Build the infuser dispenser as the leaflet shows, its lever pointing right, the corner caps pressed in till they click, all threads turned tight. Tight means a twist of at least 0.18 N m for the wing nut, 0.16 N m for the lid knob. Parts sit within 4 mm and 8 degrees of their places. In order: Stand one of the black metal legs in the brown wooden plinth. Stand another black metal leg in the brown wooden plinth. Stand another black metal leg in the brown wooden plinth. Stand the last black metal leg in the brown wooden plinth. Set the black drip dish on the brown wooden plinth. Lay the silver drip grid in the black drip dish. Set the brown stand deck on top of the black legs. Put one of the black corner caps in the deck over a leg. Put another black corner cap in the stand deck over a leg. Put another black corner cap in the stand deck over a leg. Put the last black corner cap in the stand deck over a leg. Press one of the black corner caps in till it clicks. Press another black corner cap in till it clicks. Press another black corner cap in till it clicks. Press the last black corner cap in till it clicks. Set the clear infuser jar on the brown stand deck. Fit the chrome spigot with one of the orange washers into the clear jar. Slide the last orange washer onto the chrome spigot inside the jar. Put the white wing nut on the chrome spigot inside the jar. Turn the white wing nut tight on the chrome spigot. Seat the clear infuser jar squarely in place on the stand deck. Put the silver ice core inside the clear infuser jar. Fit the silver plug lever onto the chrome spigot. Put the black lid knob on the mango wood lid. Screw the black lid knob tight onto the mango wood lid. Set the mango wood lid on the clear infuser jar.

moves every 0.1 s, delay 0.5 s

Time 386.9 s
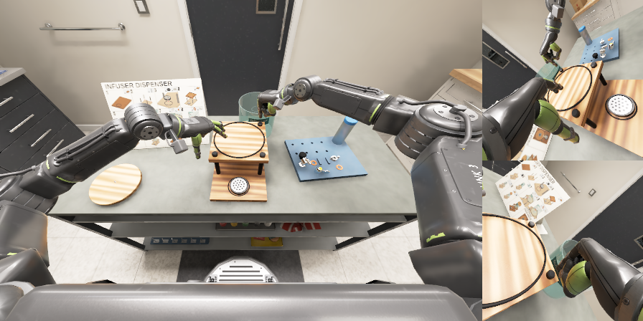C552 R519602392485597516433478571000t521544580i517548625m507543574r490540566l478539560e587550307 L471599349517597516429523433096t515512623i524395624m506394625r490460566l478461560e383576285 E500552

Rt498470502i506521496m502539510
Rt499486498m501522501
Ri502506498
hold
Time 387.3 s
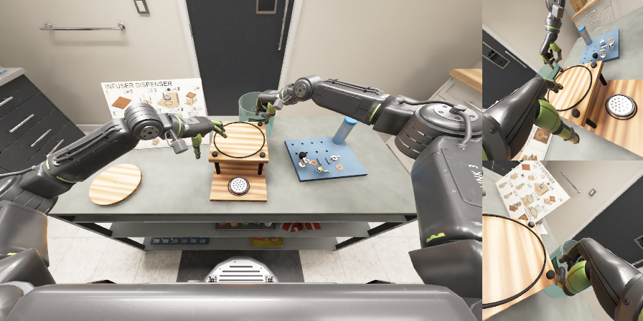C552 R519602392485597516433478571058t516509625i519591628m505575621r490540566l478539560e587550307 L471599349517597516429523433096t515512623i524395624m506394625r490460566l478461560e383576285 E500552

R501498500501500499500t500513501i500489500m500488500 L501492499t500489501i500514501m500512500
R501498502502499498500 L501481499
R501497505504497496500t500514501i500490500m500488500 L501466499t500486501i500512500m500512500
R502497507506496494500t500512500i500491499m500488500 L500455499t500488500i500510500m500512500
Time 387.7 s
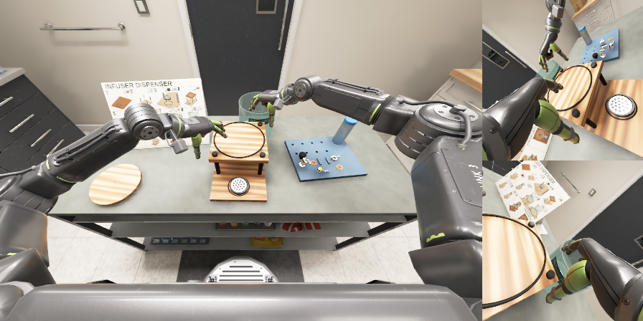C552 R519602392485597516433478571096t515488623i524603625m506605625r490540566l478539560e587550307 L471599349517597516429523433096t515512623i524395624m506394625r490460566l478461560e383576285 E500552

R502496508507496493500t500513500i500489500m500488500 L500447500t500488500i500512500m500512500
R503496508507496493500t500513500i500489500m500488500 L501446500500500501500t500488500i500512500m500512500
R502496508507496493500t500511500i500488500m500488500 L502447505502501502500t500489500i500511500m500512500
R503496509508496493500t500501500i500499500m500499500 L503450515504502504500t500490500i500505500m500511500
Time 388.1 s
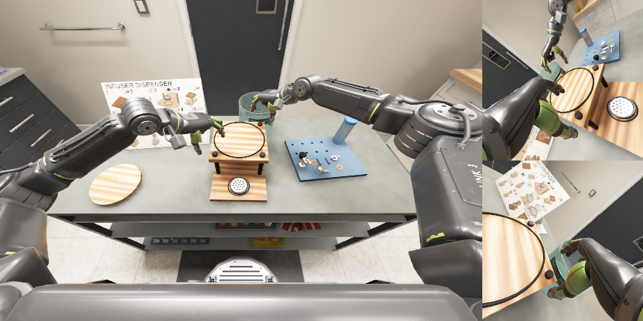C552 R519602393487597519431478569077t515501624i524592625m506593625r490540566l478539560e586550308 L471591349517597516429523433078t515500624i524409625m506406625r490460566l478461560e384573287 E500552

R503496509508495493500t500504499i500497499m500498499r500500498l501501499 L505461528507504507500t500497500i500505500m500505500
R503496509507495493500t500502500i500495500m500496500r501500500l501500500 L508476540511506511500t500498500m500503500
R502497508507496493500i500495500m500495500r500500501 L509490547513507513500i500502500e527485521
R502497508507496493500t500503500i500496500m500496500r500500501 L509496549514507513500t500494499i500503499m500504499r500500499l500499499e526487518
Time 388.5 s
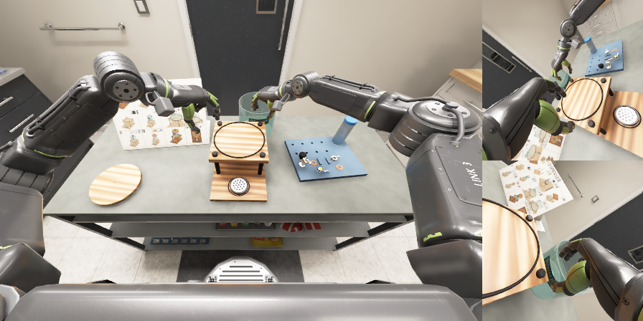C552 R520601398496596528425479563048t515516624i524579626m506579625r490540566l478539560e584550309 L471569350516597517428523434049t515486625i524423626m506421626r490460566l478461560e387563294 E500552

R503496508507496493500t500504500i500499500m500499500 L509499550515508513500t500498500i500502500m500501500r500499500l500499500
R502495508507495493500t500502500m500499500 L509500550515508513500t500499500i501500500
R502496508507495494500t500503500i500498500m500498500r500500499 L508500551515508513500i500499500r500500501l501500501
R502497508507496494500t500499500i500499500m500499500 L508501551515508513500i500499500m500499500
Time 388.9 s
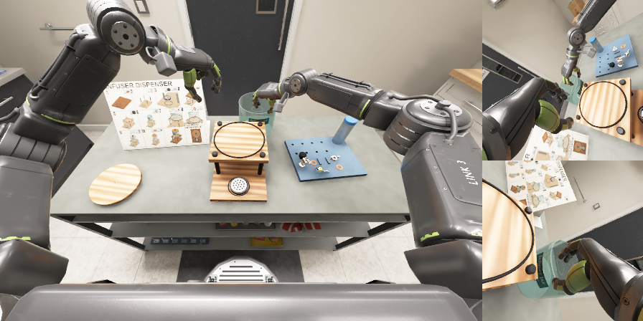C552 R522600403504593538419481555040t515519624i524574625m506574625r490540566l479539559e581550310 L474557366504596529420520443039t515481625i524427626m506427625r490460566l478461560e398555304 E500552

R503497508507496493500t500499500 L508502551515507513500
R502497508507496493500t500499500i500501500 L508503551515507513500
R502497508507495493500 L507511547514507512500
R502497508507495493500 L506523541513507511500
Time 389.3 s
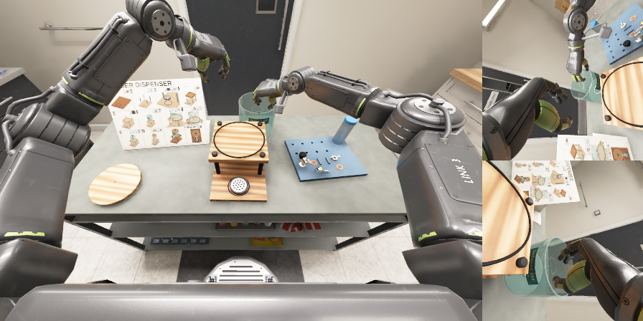C552 R523598407510588547413484547036t515522624i524572625m506572625r490540566l479539560e579550310 L477557389491587548411514457036t515479624i524428625m506428625r490459566l478461560e410551310 E500552

R502496508507496493500 L504537530510505508500
R502496508508496493500 L502547516506502504500
R501497507508496493500 L499554505e502528499
R502497507507496493500 L498554500501501500500e499527497
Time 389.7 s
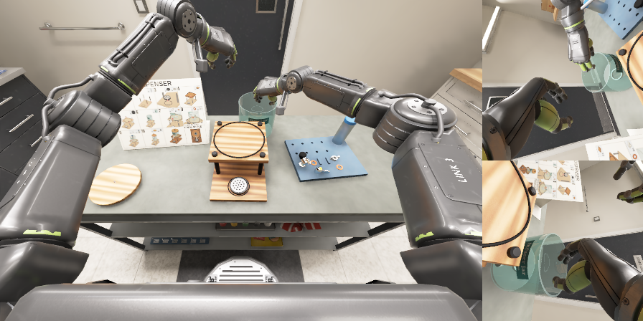C552 R524597412516580558409490539036t515521624i524572625m506572625r490540566l479539560e577550311 L481560413481572567405503470036t515479624i524428625m506428625r490460566l479461560e425548315 E500552

R502496507506496493500 L499548498
R502497505505497495500 L500538497
R501498502504498497500 L500524497
L500510498
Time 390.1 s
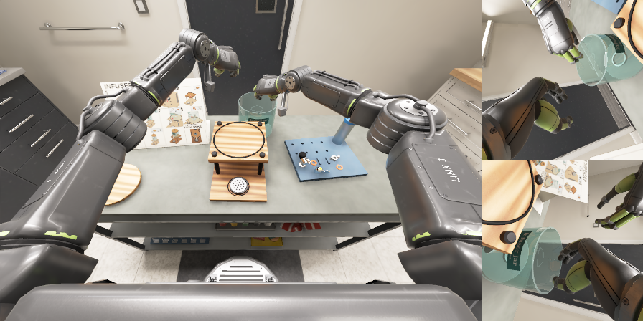C552 R525596416519573566406495533036t515521624i524572625m506572625r490540566l479539560e574551312 L482577420479566572404500473036t515479624i524428625m506428625r490460566l479461560e431557315 E500552

L500501498
hold
R499499498
hold
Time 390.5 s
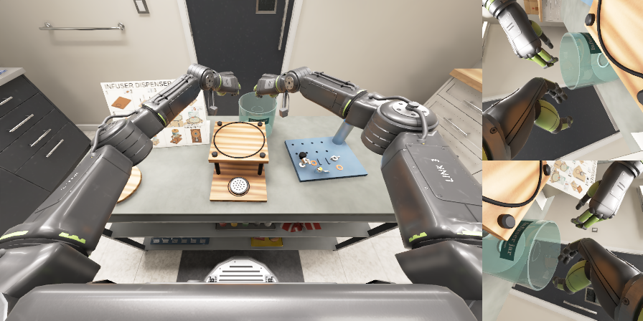C552 R527595420521566572404500529036t515521624i524572625m506572625r490540566l479539560e573553312 L482595420480566573404500473036t515479624i524428625m506428625r490460566l479461560e431566314 E500552

hold
hold
R500498497
R500497495 L500498497
R500497494
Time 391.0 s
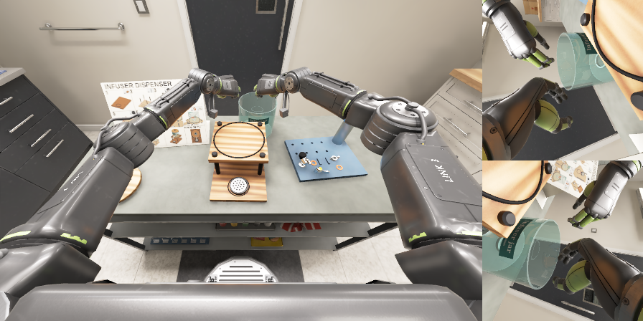C552 R527595420521566572404500529036t515521624i524572625m506572625r490540566l479539560e572553312 L482595420480566573404500473036t515479624i524428625m506428625r490460566l479461560e431566314 E500552

L499498497
hold
hold
hold
B501496500
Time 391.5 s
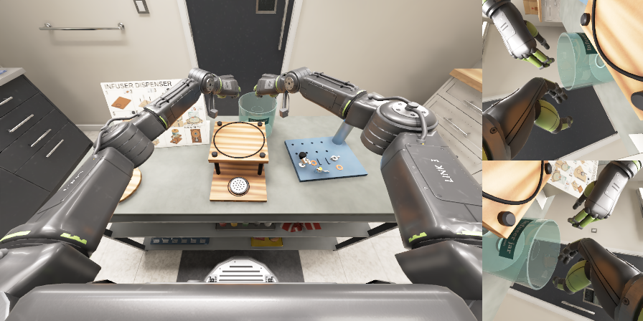C552 R527595419521566572404500529036t515521624i524572625m506572625r490540566l479539560e574552312 L482595420480566573404500473036t515479624i524428625m506428625r490460566l479461560e431566314 E500552

B503485500
B506472501
B508466501
B507470500
